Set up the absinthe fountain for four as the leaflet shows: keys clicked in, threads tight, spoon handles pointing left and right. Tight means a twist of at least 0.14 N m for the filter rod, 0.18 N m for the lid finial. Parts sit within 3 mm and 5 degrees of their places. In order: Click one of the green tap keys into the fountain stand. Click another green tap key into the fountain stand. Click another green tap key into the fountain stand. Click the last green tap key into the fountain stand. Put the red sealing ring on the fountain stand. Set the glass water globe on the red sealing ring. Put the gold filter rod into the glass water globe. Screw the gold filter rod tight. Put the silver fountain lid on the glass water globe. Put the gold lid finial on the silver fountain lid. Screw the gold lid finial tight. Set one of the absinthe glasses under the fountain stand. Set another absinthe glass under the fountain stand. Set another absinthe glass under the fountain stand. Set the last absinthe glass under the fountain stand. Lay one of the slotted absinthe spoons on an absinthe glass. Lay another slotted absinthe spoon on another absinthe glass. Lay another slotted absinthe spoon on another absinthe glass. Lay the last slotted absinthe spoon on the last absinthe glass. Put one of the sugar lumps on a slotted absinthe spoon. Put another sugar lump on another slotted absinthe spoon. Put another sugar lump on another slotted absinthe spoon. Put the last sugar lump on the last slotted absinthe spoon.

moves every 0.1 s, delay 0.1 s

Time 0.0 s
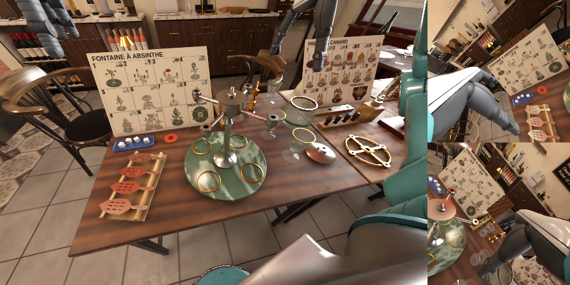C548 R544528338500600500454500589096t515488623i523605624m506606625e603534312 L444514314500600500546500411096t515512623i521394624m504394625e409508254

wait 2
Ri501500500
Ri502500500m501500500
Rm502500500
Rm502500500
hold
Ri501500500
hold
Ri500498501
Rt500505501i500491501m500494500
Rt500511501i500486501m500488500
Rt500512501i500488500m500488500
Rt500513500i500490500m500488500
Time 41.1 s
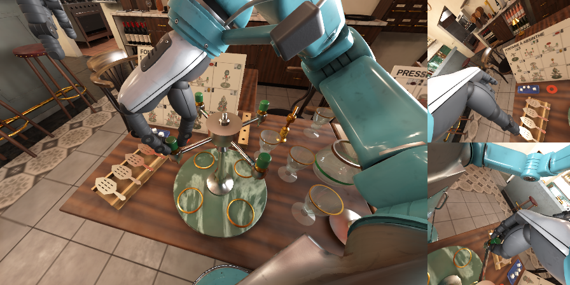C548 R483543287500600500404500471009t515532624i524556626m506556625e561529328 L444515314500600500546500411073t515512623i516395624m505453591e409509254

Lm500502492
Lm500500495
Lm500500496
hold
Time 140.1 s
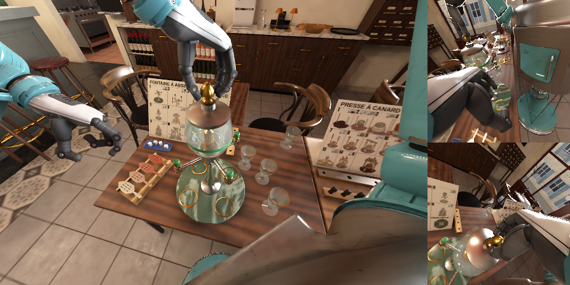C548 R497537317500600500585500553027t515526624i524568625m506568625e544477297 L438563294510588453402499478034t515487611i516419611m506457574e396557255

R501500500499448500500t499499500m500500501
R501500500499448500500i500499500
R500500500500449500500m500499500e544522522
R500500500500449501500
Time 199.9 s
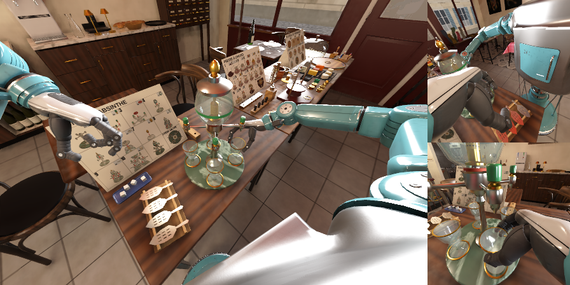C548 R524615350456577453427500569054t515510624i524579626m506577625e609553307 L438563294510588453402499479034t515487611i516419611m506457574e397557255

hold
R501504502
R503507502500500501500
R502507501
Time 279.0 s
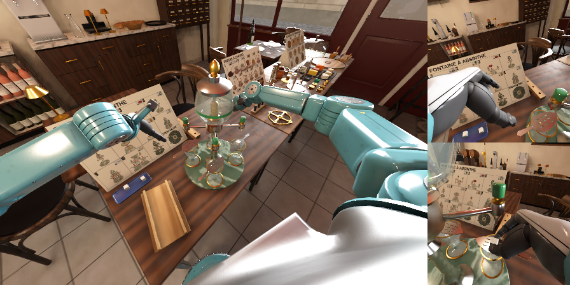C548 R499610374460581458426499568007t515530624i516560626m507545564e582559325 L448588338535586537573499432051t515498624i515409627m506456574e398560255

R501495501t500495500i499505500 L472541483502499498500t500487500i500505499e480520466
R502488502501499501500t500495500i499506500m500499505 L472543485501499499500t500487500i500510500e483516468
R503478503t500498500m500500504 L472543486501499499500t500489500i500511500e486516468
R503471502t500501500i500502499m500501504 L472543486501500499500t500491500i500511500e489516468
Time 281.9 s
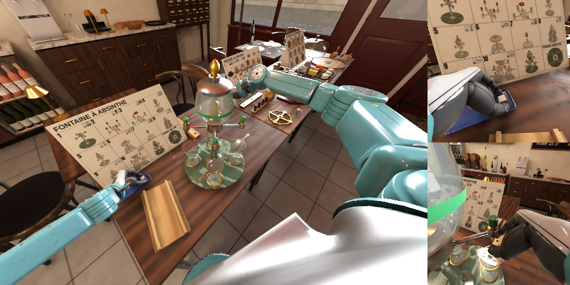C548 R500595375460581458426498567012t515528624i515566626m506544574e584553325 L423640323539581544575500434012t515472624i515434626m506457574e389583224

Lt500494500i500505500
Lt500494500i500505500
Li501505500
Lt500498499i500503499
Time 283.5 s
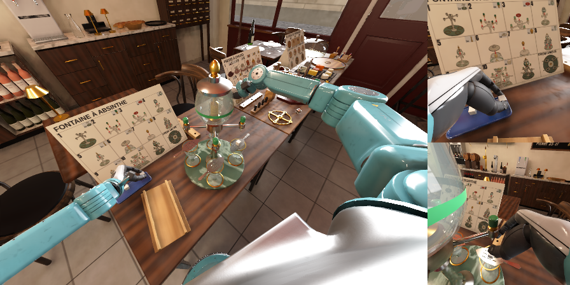C548 R500595375460581458426498567012t515528624i515566626m506544574e584553325 L426631325539581544575500434004t515467624i516441626m506456566e388581225

L535474522e516497533
L536471521499500501500
L535469518
L535468516
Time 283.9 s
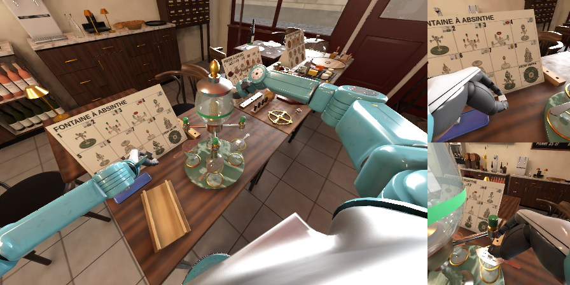C548 R500595375460581458426498567012t515528624i515566626m506544574e584553325 L441619334538582543575500434005t515467624i516441626m506455565e394579238

L537470514500501500500e520490530
L540474513e523490530
L543479512e528494528
L544487513500500499500e532498526
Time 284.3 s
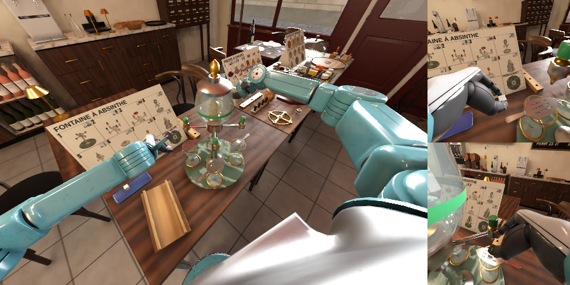C548 R500595375460581458426498567012t515528624i515566626m506544574e584553325 L457607340538582543575500434005t515467624i516441626m506455565e403575251

L543493514501500499500e533499523
L533501512
L521505509
L510505505500500499500
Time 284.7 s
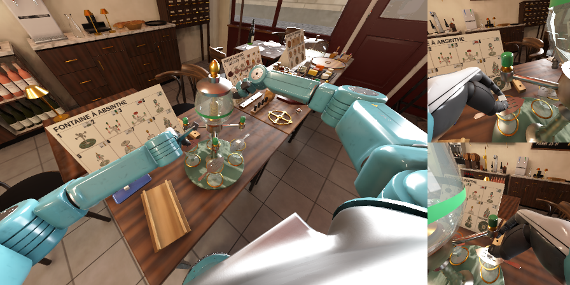C548 R500595375460581458426498567012t515528624i515566626m506544574e584553325 L473605345539581543575499434005t515467624i516441626m506455565e416575261

hold
hold
hold
L500504500
L500508501500501499500
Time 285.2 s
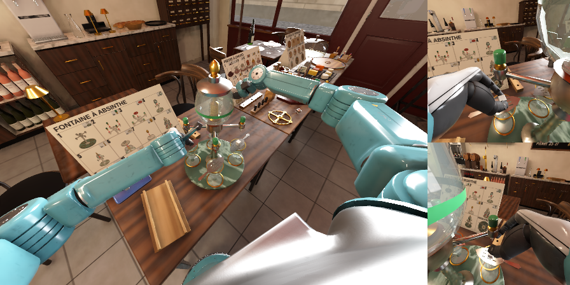C548 R500595375460581458426498567012t515528624i515566626m506544574e584553325 L475606346540581543575499434005t515467624i516441626m506455565e419576262

L500509501
L500506500500500500500
L500503500
L500501500
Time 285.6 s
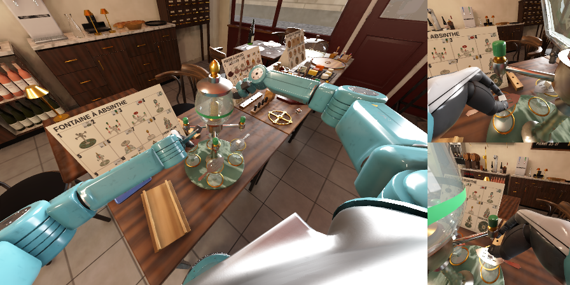C548 R500595375460581458426498567012t515528624i515566626m506544574e584553325 L475609346540581543574498433005t515467624i516441626m506455565e419577261

hold
hold
L500500500500501500500t501496499i501504499
Lt499500500i500501500
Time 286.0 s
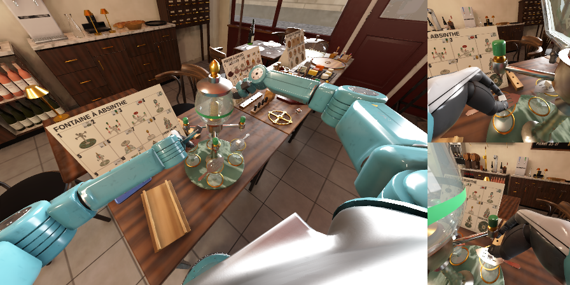C548 R500595375460581458426498567012t515528624i515566626m506544574e584553325 L475610346540581543574498433005t515467624i516441626m506455565e419577261

Lt500501500i500499500
Lt500502500i500498500
L500500500500500501500t500502500i499498500
L499499500t500503500i499497500
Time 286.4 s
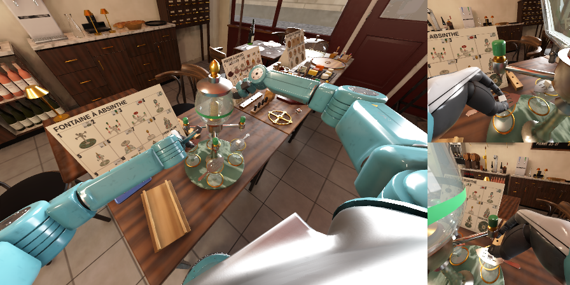C548 R500595375460581458426498567012t515528624i515566626m506544574e584553325 L475610346541581542574498433008t515469624i516439626m506455565e419577261

L498493499500500500500t500503500i499495500m500500502
L496486497t501500500i500498500m500501506
L492485495497504502500t501502500i500496500m500501506e488487502
L488487494494509505500m500499504
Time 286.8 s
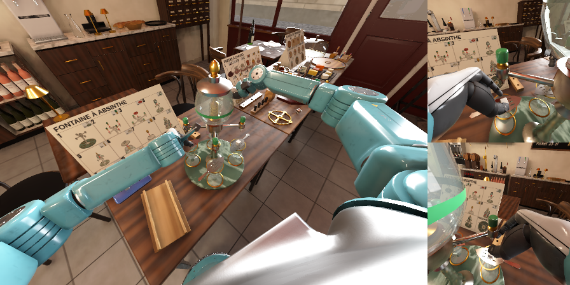C548 R500595375460581458426498567012t515528624i515566626m506544574e584553325 L473606345540581542573498432011t515472624i515435626m506456568e418576261

L485492494492513507500t500502500m500500502
L483497495492515509500m500500502
L483501495492515510500
L482503494493515510500m500500502
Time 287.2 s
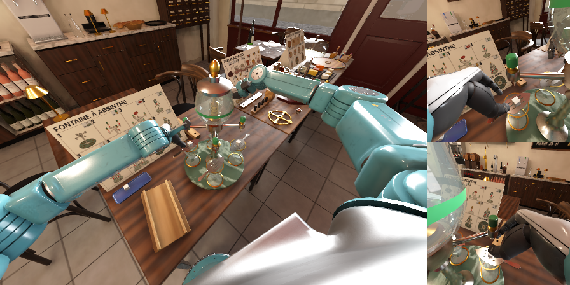C548 R500595375460581458426498567012t515528624i515566626m506544574e584553325 L467603342537590525559498420014t515473624i515433626m506456572e411569261

L482504494494515510500
L482504494494515511500
L483505494495515511500m500501501
L483505494495515511500
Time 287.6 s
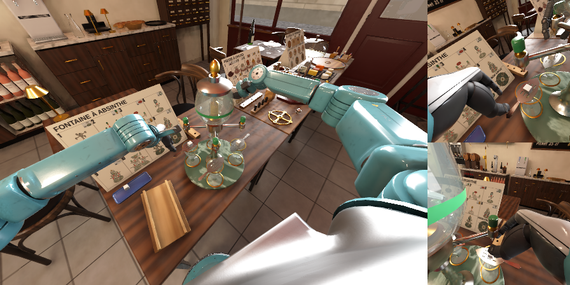C548 R501595375460581458426498567012t515528624i515566626m506544574e584553325 L459605339526596509541498409014t515473624i515433626m507456573e405564260

L483507493496516511500e490488496
L483507492497516511500
L484507491498516511500
L484508491499515512500
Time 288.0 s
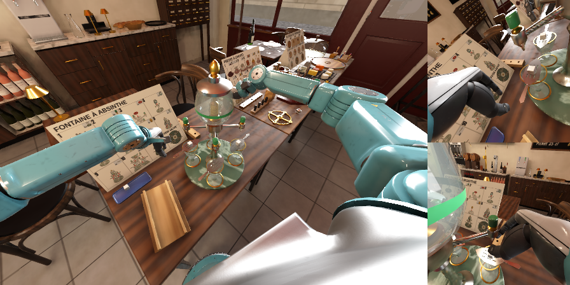C548 R500595375460581458426498567012t515528624i515566626m506544574e584553325 L452608336513599501521498402014t515473624i515433626m507457574e401560258

L484508491500515512500
L483509491500516511500
L483509490501516511500
L483510489502516511500
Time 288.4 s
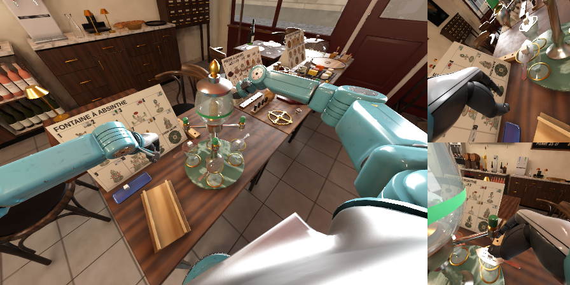C548 R500595375460581458426498567012t515528624i515566626m506544574e584553325 L443612332493600499495499400014t515473624i515433626m507457574e396558254

L483510489503515511500
L483510489503515510500
L482511488503516510500e486495485
L481511487504516511500
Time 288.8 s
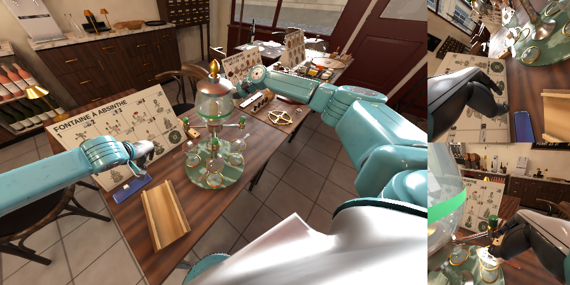C548 R500595375460581458426498567012t515528624i515566626m506544574e584553325 L435616327478597507472501404014t515473624i515433626m507457574e391558248

L480511487505515511500
L479511487505515510500
L478512486505515510500
L478513486506515510500
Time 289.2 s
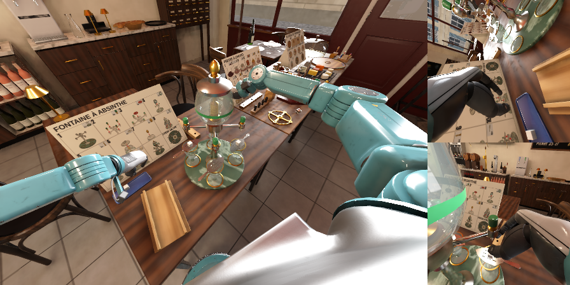C548 R500595375460581458426498567012t515528624i515566626m506544574e584553325 L426621322466592521451501413014t515473624i515433626m507457574e385557240

L477514486507515510500
L476515486507514511500
L476517486508514510500
L478519487508514509500
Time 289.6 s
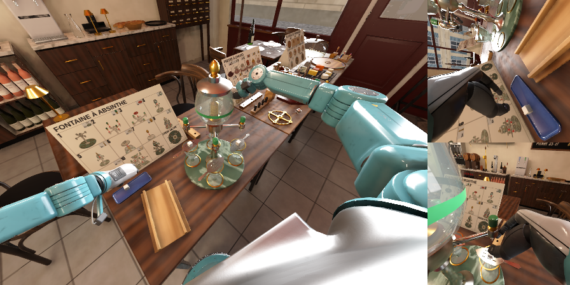C548 R500595375460581458426498567012t515528624i515566626m506544574e584553325 L416627316458583538433500426014t515473624i515433626m507457574e379558229

L484520490507511507500
L491517494505508505500
L496510498
hold
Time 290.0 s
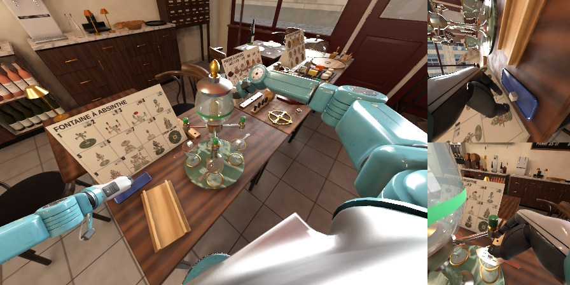C548 R500595375460581458426498567012t515528624i515566626m506544574e584553325 L410634313458575551423500437014t515474624i515433626m507457574e378563220

L500500500
hold
L500501500
L501506500501499500500
L502511501
L501514500
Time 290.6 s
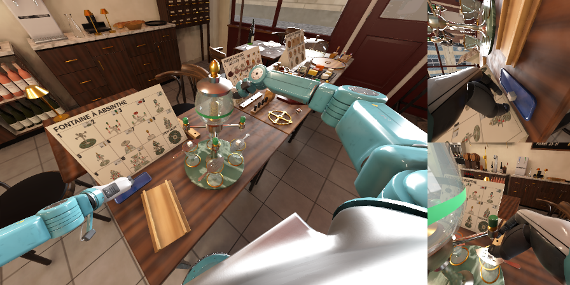C548 R500595375460581458426498567012t515528624i515566626m506544574e584553325 L410634313458575551423500436014t515474624i515433626m507457574e378564220

L501512500
L500508500
hold
hold
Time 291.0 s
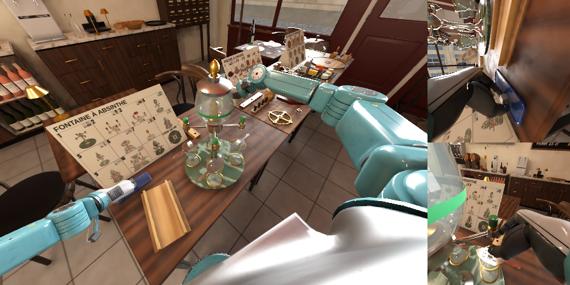C548 R500595375460581458426498567012t515528624i515566626m506544574e584553325 L410640313457574552423500436014t515474624i515433626m507457574e380568220

L500500500500499500500t500497500i500505500
Lt500495500i500507500
Lt500495500i501507500
Lt500495500i501508499
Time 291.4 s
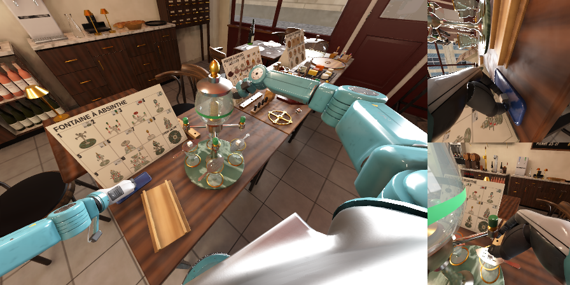C548 R500595375460581458426498567012t515528624i515566626m506544574e584553325 L410640313457574551424500435008t515470624i515438626m507457574e380569220

Lt500496500i501507500
Lt500499499i500503499
Lt501495498i501506498m500500499
Lt501493498i501507497m500500497
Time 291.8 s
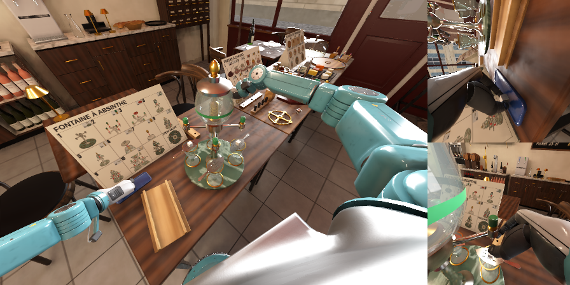C548 R500595375460581458426498567012t515528624i515566626m506544574e584553325 L410640313457574551424500435005t515469625i516441627m507457574e380569220

Lt500492498i501507498
Lm500500497
Lm500500497
Lm500500497
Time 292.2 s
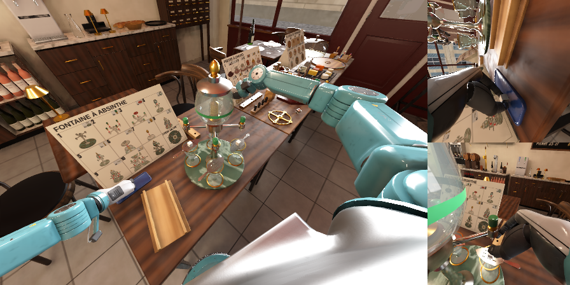C548 R500595375460581458426498567012t515528624i515566626m506544574e584553325 L410640313457574551424500435005t515469624i516442626m507457571e380569220

hold
L500498500m500500497
L500490500e497490502
L502479500
L511469503499500500500t501493499m500499498
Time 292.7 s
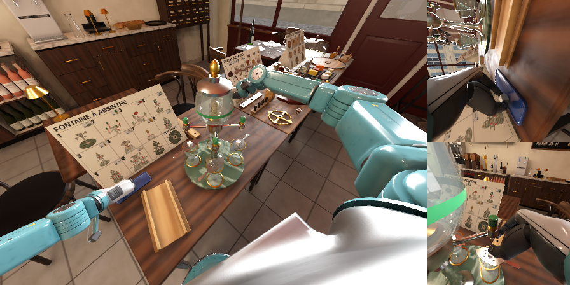C548 R500595375460581458426498567012t515528624i515566626m506544574e584553325 L410638313457574551424500435005t515468624i516442626m507456567e379567220

L522464505497500499500
L534465506495500498500
L542470505495501498500
L547476502495504498500e508485529
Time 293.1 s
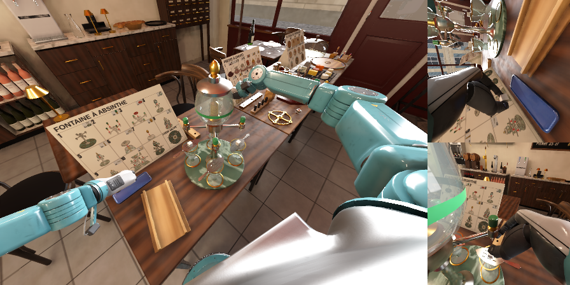C548 R500595375460581458426498567012t515528624i515566626m506544574e584553325 L419624315458577549424499435005t515468625i516442626m507455565e378558225

L548479498495506497500
L548481494496508497500
L549483490498509497500
L549486487499511498500
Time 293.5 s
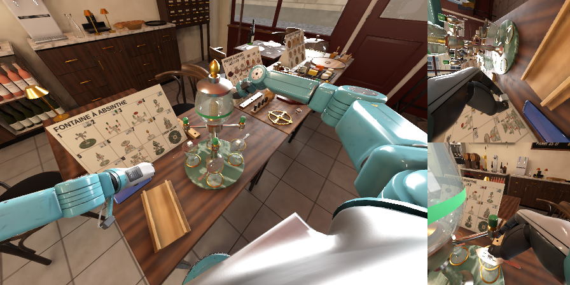C548 R500595375460581458426498567012t515528624i515566626m506544574e584553325 L437616315463581546420498440005t515468625i516442626m507455565e382553237

L549487485499511498500
L549488485500510498500e514499522
L549489487501508498500e518502524
L550490490502505498500e526507528
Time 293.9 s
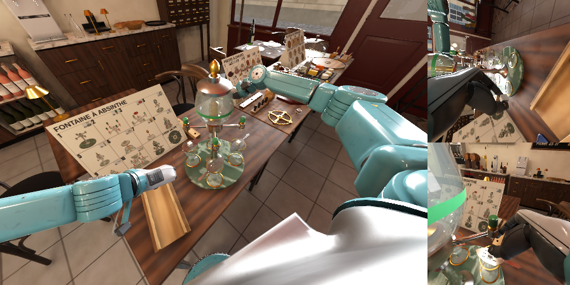C548 R500595375460581458426498567012t515528624i515566626m506544574e584553325 L461609309474583550411500455005t515468625i516442626m507455565e387553245

L552490495503500499500
L552491503504494501500
L551491510504489502500
L546493515504485502500
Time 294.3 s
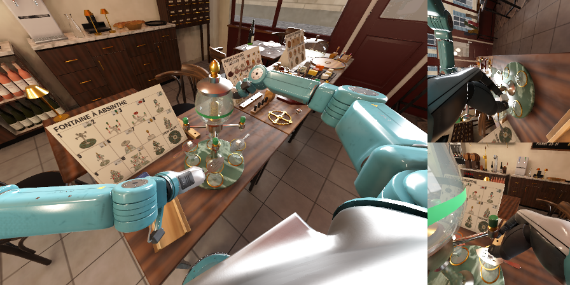C548 R500595375460581458426498567012t515528624i515566626m506544574e584553325 L480606307476581554410502457005t515468625i516442626m507455565e402557260

L540495519504483503500
L532499522504483503500e558522514
L524503523504484503500e551530504
L511509521502487503500e534528497
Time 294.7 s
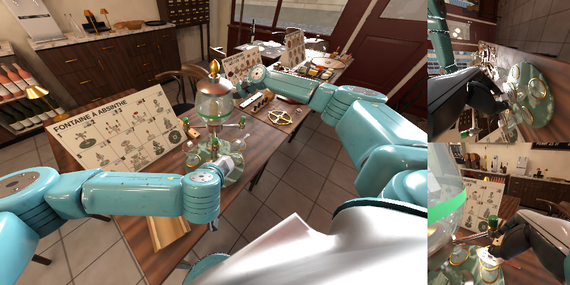C548 R500595375460581458426498567012t515528624i515566626m506544574e584553325 L500603315459577550424502436005t515468625i516442626m507455565e428564271

L502511517502492502500e518521494
L498508510e506512495
hold
L499501501500500500500
